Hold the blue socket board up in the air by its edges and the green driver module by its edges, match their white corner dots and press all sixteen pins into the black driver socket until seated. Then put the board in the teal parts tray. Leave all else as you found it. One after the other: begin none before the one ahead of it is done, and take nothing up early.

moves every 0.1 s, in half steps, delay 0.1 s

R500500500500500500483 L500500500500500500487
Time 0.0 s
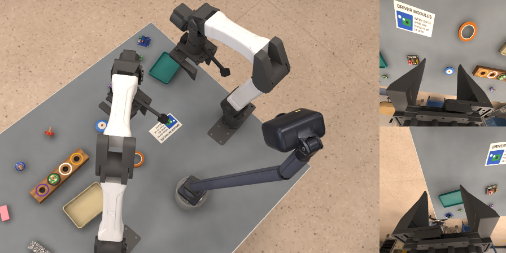C565 R548832450500600499436500423075 L496832402500600499435499424075

R496498505 L498500510506498496500
R487496514500498500500 L497502525516498490500
R476490524500494500500 L494498546529496480500
R467486533500492500500 L489490566544496472500
R457482540501490503500 L478474580559498468500
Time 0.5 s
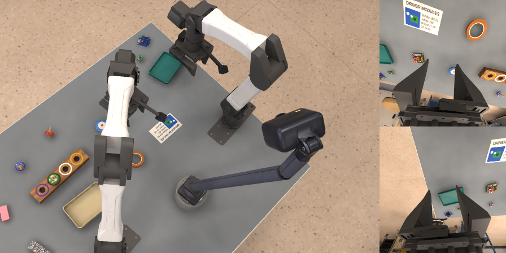C565 R545831452501600499438500422058 L496833407507599509437512423062

R449482549501486503500 L467460590571500465500
R438484557501484503500 L456442585581506467500
R429488566501482503500 L448428575586510472500
R423494570501480503500 L444414554589516479500
R422500572501480503500 L447408533590520487500
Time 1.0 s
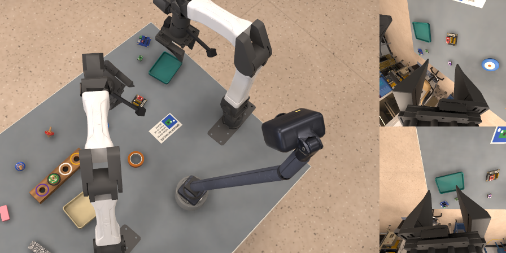C565 R535827462499600500445499417058 L489825424528579554444559442062

R421508571501480503500 L451404506589524497500
R422518569501480503500 L454402481588526505500
R421528565499478502500 L458406456587530516500
R423536561499478502500 L465412437586530524500
R427542559502480501500 L475426420582530533500
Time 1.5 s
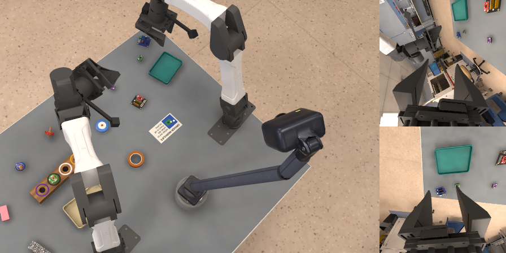C565 R517830479497600501459499409058 L477803424544526586439579507062

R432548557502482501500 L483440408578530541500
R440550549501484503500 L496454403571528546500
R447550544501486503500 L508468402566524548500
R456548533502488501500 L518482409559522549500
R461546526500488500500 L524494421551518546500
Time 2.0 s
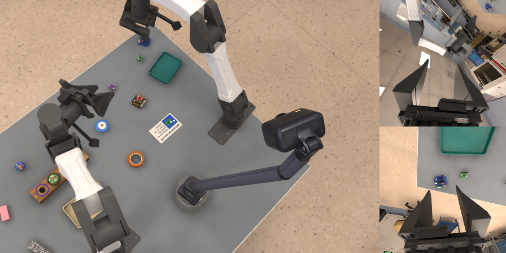C565 R504839490496600501470500405058 L475792406558496581427540555062

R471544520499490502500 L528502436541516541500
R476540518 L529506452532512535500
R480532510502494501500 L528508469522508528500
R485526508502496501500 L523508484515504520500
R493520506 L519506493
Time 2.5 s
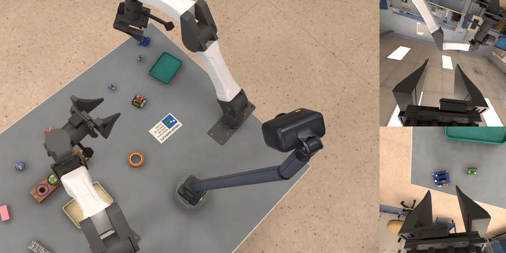C565 R499847493495600501475500403058 L480792395567492574426504568062

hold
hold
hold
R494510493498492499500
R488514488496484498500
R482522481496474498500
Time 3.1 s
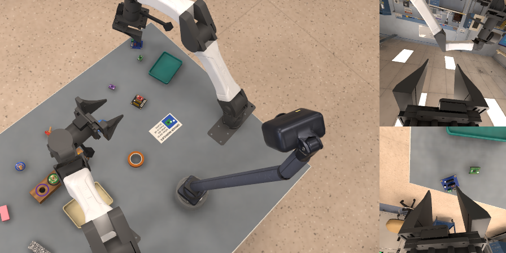C565 R498849494494600502477500403058 L482792394568493573427500569062

R479528479495470497500
R482534483496476500500
R487538490496484500500
R494538495
R498534495
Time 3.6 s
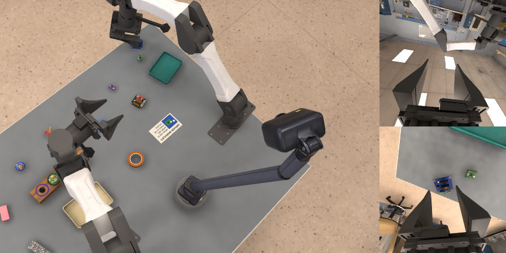C565 R495853491494600498493498400058 L482792394568493573427500569062

R500526496
R500520496
R500514496
hold
hold
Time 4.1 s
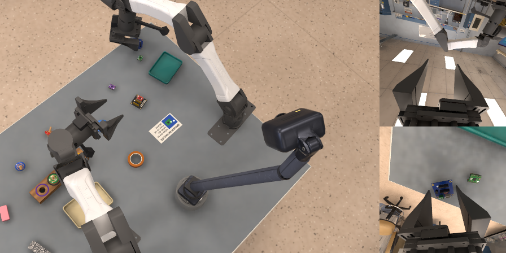C565 R495857491495600498494498400058 L482792394568493573427500569062

R500510496498498499475
hold
hold
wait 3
R494490499500500500490
R487470500500504504500
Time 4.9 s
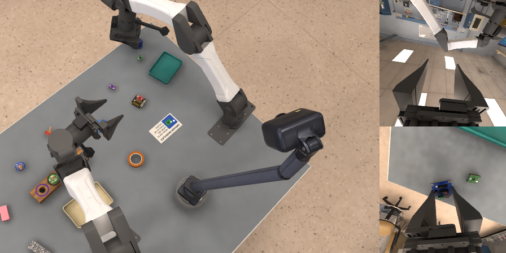C565 R494857490495600497494497400041 L482792394568493573427500569062

R469444495500512515500
R451428482499522526500
R430408456492536540500
R412394433486546555500
R401388414477550564500
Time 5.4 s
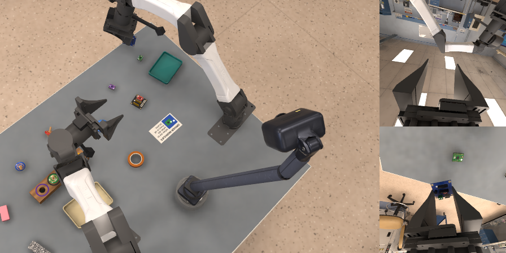C565 R486845486478598496480492402041 L482792394568493573427500569062

R404392403467548566500
R414396392455544563500
R429398383446536559500
R449400373441528556500
R468400364436518552500
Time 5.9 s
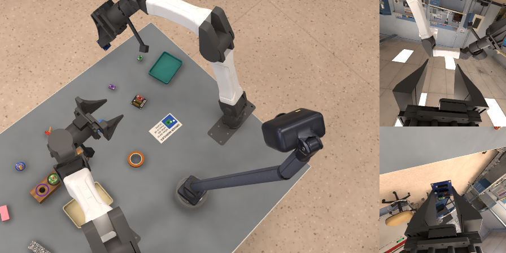C565 R467823464434574486462451421041 L482792394568493573427500569062

R493404362434510547500
R515406364435500540500
R543412364437492532500
R564418362439484527500
R580432365442478520500
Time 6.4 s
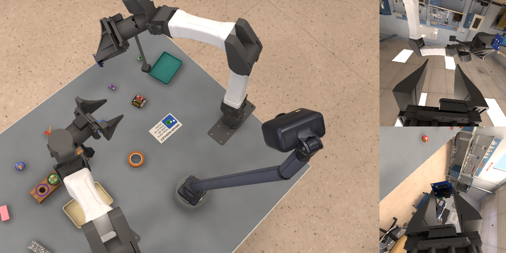C565 R468803436415537462481412456041 L482792394568493573427500569062

R586446372447474515500
R582460384456474510500
R575470396463474505500
R559480411472476503500
R543488425479480501500
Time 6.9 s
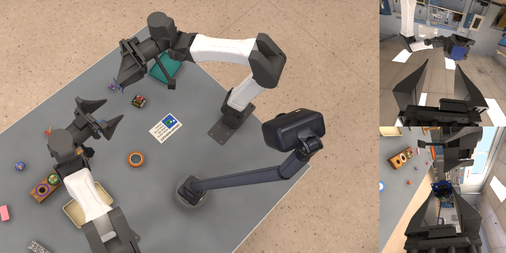C565 R484793411422512439494401488041 L482792394568493573427500569062

R524496443487486500500
R510498459491492500500
R503498475
hold
hold
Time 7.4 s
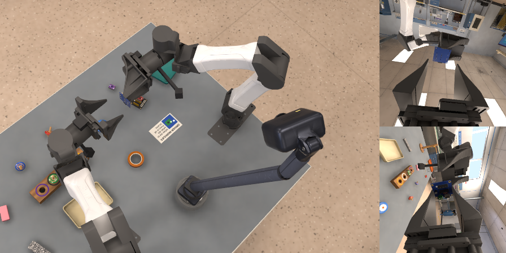C565 R488792401427506432495400496041 L482792394568493573427500569062

R502498496
L503502499500500500497
L507502503499502502497
L513500510500502504500
L524500520500502504500
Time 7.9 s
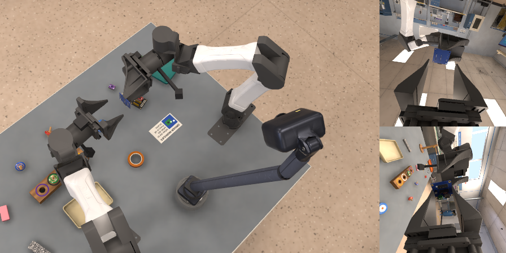C565 R488792400427506432495400496041 L482793395569494572428500569059

L533498529502502505500
L534498531
L530498530
L522498524
L516498518
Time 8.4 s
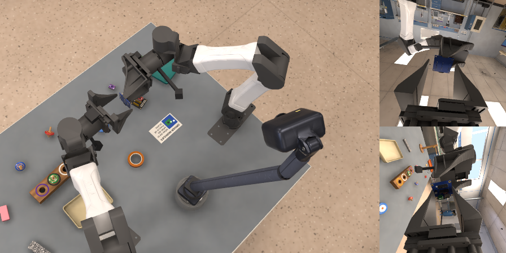C565 R488792400427506432495400496041 L489793400570495571429498570059

hold
L504498506
hold
hold
L500498504500500500471
hold
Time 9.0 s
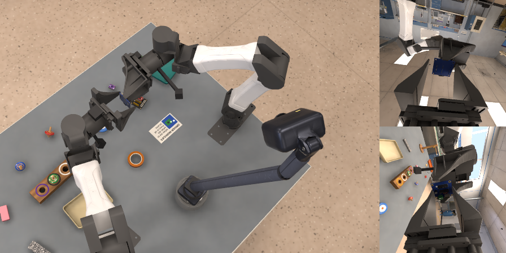C565 R488792400427506432495400496041 L490793401570495571429498570059

hold
hold
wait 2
R500498500500500500511
hold
R500498500
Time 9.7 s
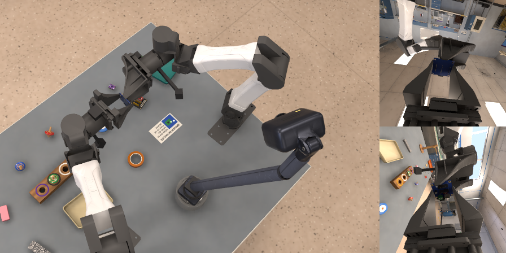C565 R488792401427506432495400496051 L490792401570495571429498570041

hold
R504498506
R509498518502502501500
R506500540505506498500
R496502566511514496500
R475510592517520492500
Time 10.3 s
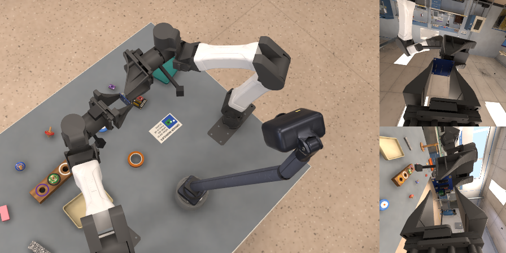C565 R488793404426507433495400495052 L490792401570495571429498570041

R453520611526528488500
R436538623535532481485
R430554631541532473500
R437568632549528465500
R451582629553522456500
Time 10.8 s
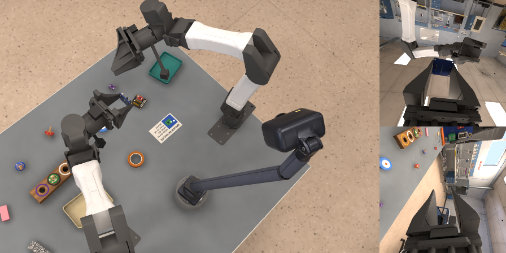C565 R477800429416531455478406474037 L490792401570495571429498570041

R473596624559512448500
R499606621561500440500
R524610615560488433500
R546608605557478429500
R563600593551470429500
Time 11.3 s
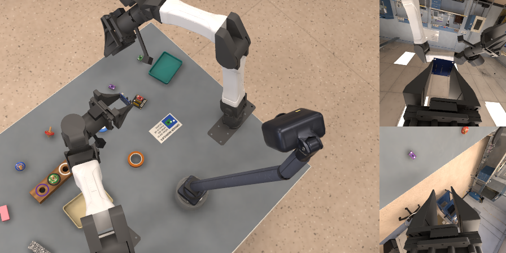C565 R474820455438576483446442440037 L490792401570495571429498570041

R576590584542464429500
R581578573533462434500
R579572563524460438500
R570566548516464450500
R556562537511472463500
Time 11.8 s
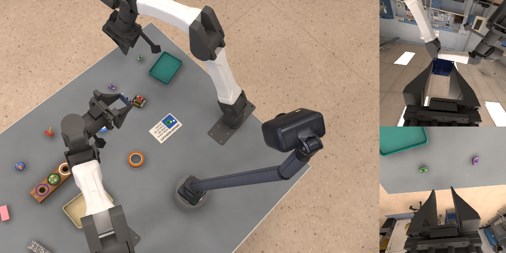C565 R490838471485599497449490415037 L490792401570495571429498570041

R539552525506482477500
R525544512503490484500
R514534504
hold
hold
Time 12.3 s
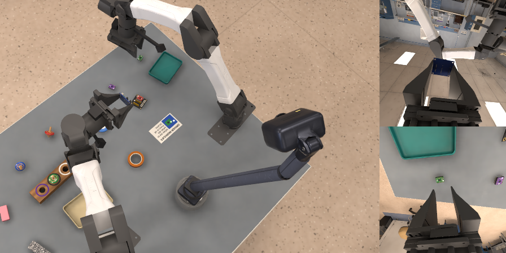C565 R496847475499600500458500409037 L490792401570495571429498570041

R504508500
hold
hold
R509510500498500499500
R515516500495500497500
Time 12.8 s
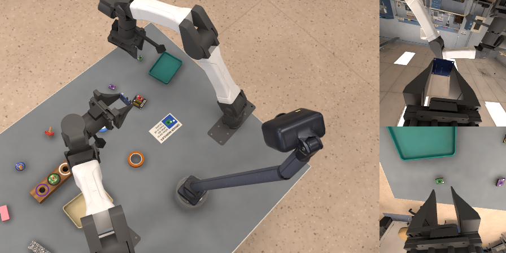C565 R496848475500600500458500409037 L490792401570495571429498570041

R518524499
R513526501496500500500
R506528501
R502524501
R500520500
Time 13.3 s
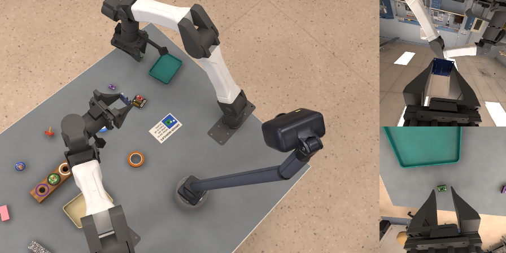C565 R499853474501600497458497410037 L490792401570495571429498570041

R500516500498500499500
hold
R502510501
hold
hold
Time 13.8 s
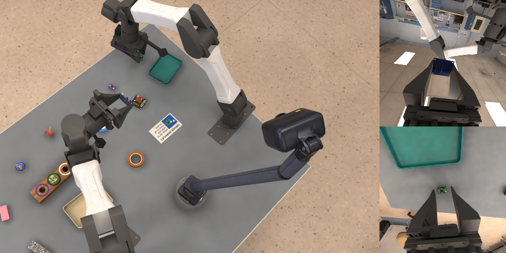C565 R499855475501600497457498410037 L490792401570495571429498570041

R499506502500500500494
R499506506500502500500
hold
hold
hold
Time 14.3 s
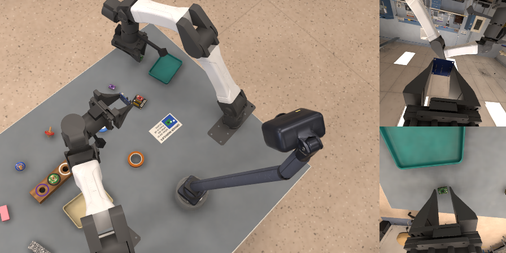C565 R499855475501600497457498410031 L490792401570495571429498570041

R498504504500500500482
hold
hold
hold
R499504502
R499504502500500500490
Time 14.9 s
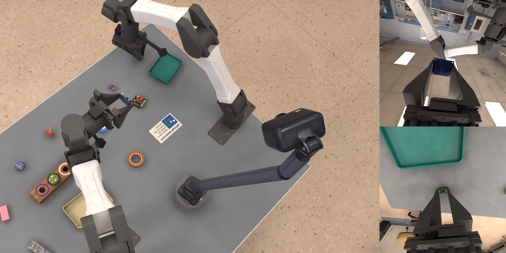C565 R499855475501600497457498410020 L490792401570495571429498570041

hold
hold
R497486501
R492468498500496504500
R486440496499488513500
R480418486497478525500
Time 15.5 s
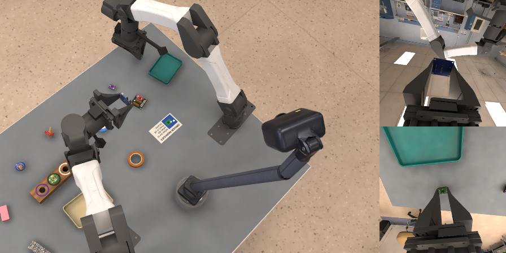C565 R498853475500600497458497409019 L490792401570495571429498570041

R467398476498462543500
R459390465500446557500
R457396454505436564500
R461410447509434566500
R467424443512432565500
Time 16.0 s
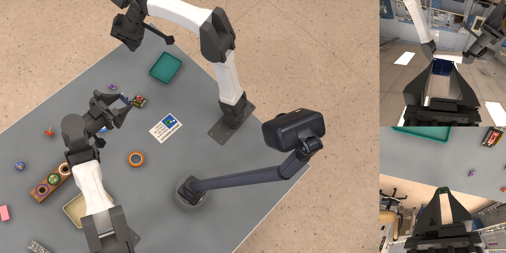C565 R491832469467594491494489401019 L490792401570495571429498570041

R472428441515432567500
R476428438522434567500
R479426435526434567500
R485430433530436569500
R492434432532438568500
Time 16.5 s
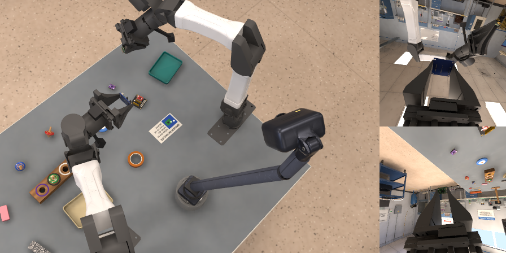C565 R485817456433571478543512410019 L490792401570495571429498570041

R501440428535440567500
R507440424537440568500
R515442416540442567500
R523444413541444568500
R530448406543446569500
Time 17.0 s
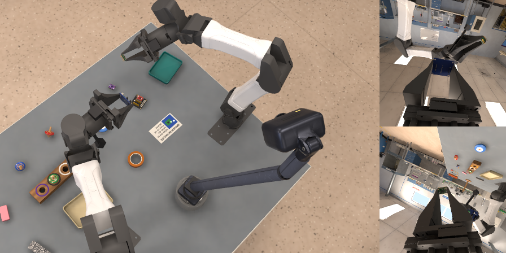C565 R485804441418540459558559444019 L490792401570495571429498570041

R533454405543450569500
R537460402542452566500
R537466402541456563500
R534472408537462559500
R528476411531466552500
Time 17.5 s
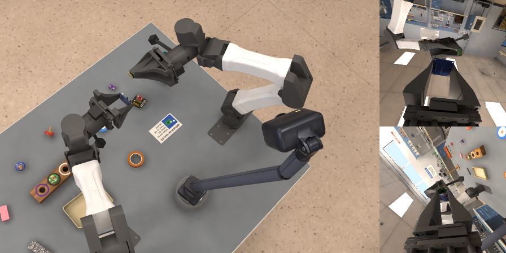C565 R492794420423517438531594486019 L490792401570495571429498570041

R521482422525474542500
R511486433518480533500
R503494446511488523500
R495498463
R495500478
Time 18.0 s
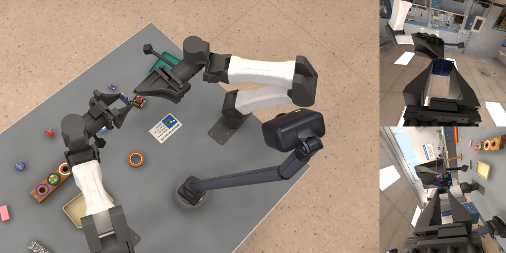C565 R495791406431507428507600503019 L490792401570495571429498570041

hold
hold
hold
R494506495500498500500
R490508493
R487508494
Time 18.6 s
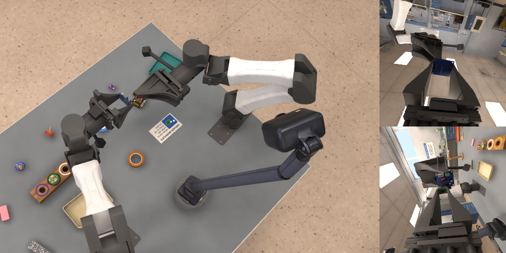C565 R494790404431506428504600504019 L490792401570495571429498570041

R488506497502500501500
hold
R495502497
hold
hold
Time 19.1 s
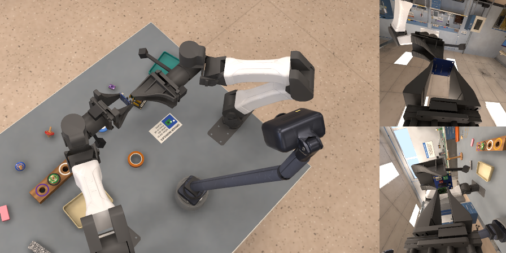C565 R492792403432507427505600505019 L490792401570495571429498570041

hold
R495498497500498500500
R493500497
R493498497500498500500
hold
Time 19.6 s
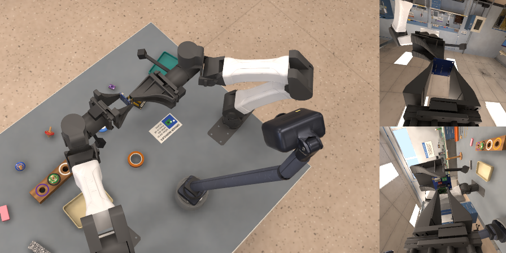C565 R492793402432507427506600505019 L490792401570495571429498570041

hold
hold
R503494499
R506492501501500503500
hold
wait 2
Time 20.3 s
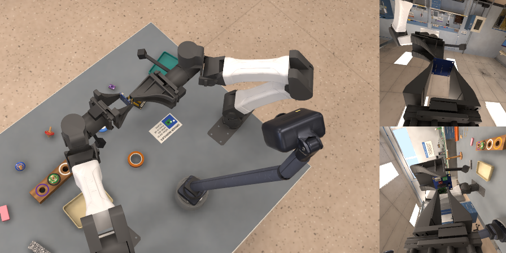C565 R492792403432507427505600505019 L490792401570495571429498570041

hold
R498496499
R497496497500498500500
R496496498
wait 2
R501498494500496500500 L504498502
R503498488500494500500 L507498503500502500500
R502500486498492499500 L509496504502502501500
R504500482 L509494504
R503500484498492499500 L509494504
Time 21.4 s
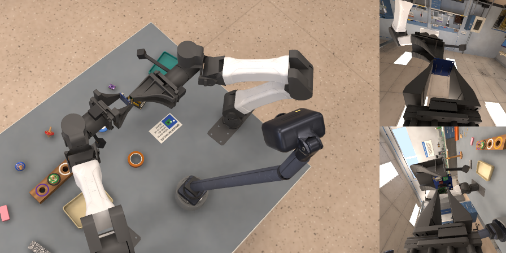C565 R492792402433507426505600505019 L490792402570495571429498570041

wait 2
R505504471499488497500 L513492506504504502500
R506508459499484497500 L519490507505506503500
R509512447497478497500 L525488507507506503500
R515514439496472494500 L533486509509508504500
R519516430496466494500 L541484510
R525518423495462491500 L547482513512510503500
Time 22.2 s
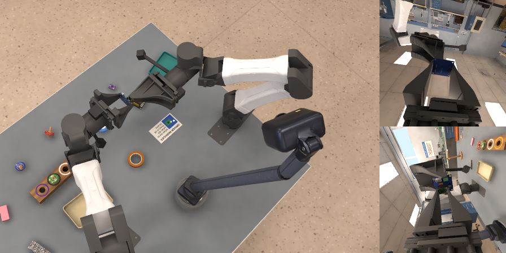C565 R492792401433507426505600505019 L491792402570495571429498570041

R527518422495460491500 L546478515512510503500
R529516419 L549478514
R529516419494458493500 L548478516
hold
L549478514
hold
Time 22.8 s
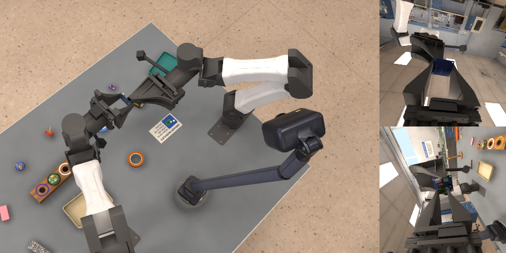C565 R491793400434508426506600505019 L491792401571495571429498571041

hold
R520508443497470497500 L534484512510508502500
R509502467498484499500 L521490507506504501500
R503498484500494500500 L508494502504502502500
R497500497500500500500 L498498499502498501500
R497498503500504500500 L495498497500498500500
R497496505501504503500 L492498498
R497496505
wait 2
R498496499499500502510 L501498498
R499498497500500500539 L503496499
R498502504
R498504510500502500500 L500498500
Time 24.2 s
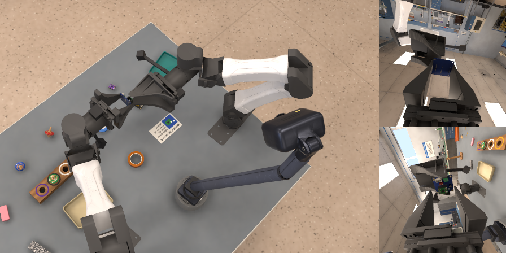C565 R491792401432507427505600505058 L490792401570495571429499570041

R491504500500502500500
R484506492
R483508490
R485506489
R491500491
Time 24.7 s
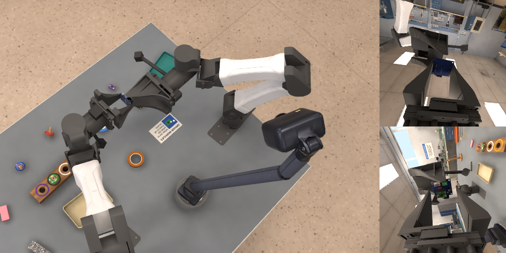C565 R489793401431507428506600505058 L490793401570495571429499570041

hold
hold
hold
R498494499499500502472
hold
hold
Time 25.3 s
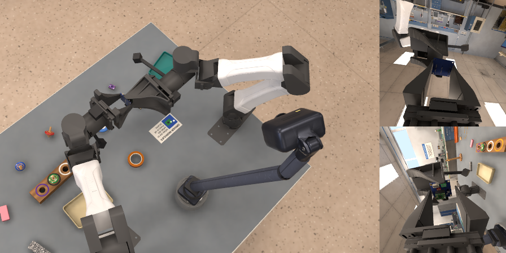C565 R488793400431507428506600505044 L490793401570495571429499570041

hold
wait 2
L502496501502500501521
hold
L500496500
hold
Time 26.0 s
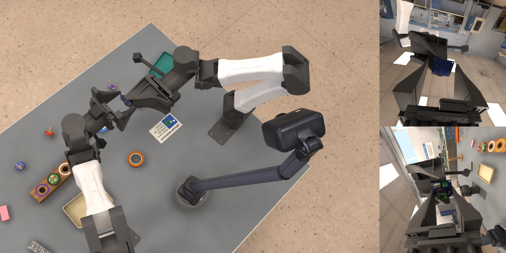C565 R488793400431507428505600505041 L491793401570495571429499570062

R502500505 L498496499
R507500519499502497500 L494498495
R512502536497504492500 L487498485
R513506557492510483500 L478500476
R509514577485520471500 L471502471
R500524590477528459500 L470504469
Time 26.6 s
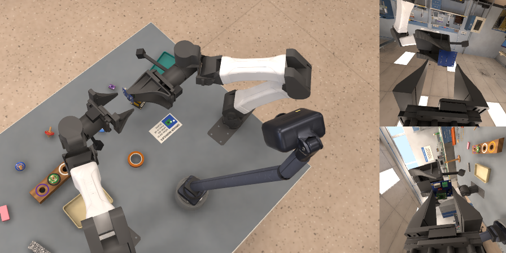C565 R490795407429510430513599502041 L488792399570495571429498570062

R492534598469538448500 L474502470
R489544601463544443500 L479500475
R489550599458548439500 L484500482
R493554596457550436500
R498552590457554436500
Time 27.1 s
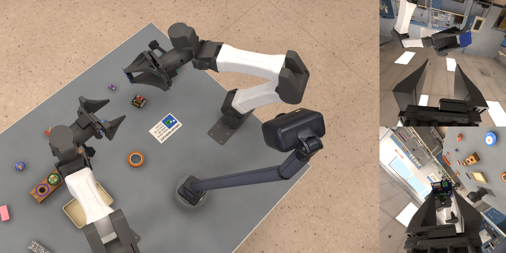C565 R488804427418527449547583469041 L483793394570495571429498570062

R507552585459556437500
R517552578461558438500
R525554574461558438500
R532554570462560438500
R535554567464562439500
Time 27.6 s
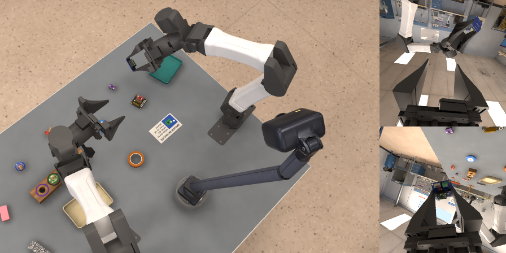C565 R491816444421554471555542427041 L483793394570495571428498570062

R540552561467564438500
R547550555471566440500
R552548550473566439500
R558546547475566440500
R559544543479566440500
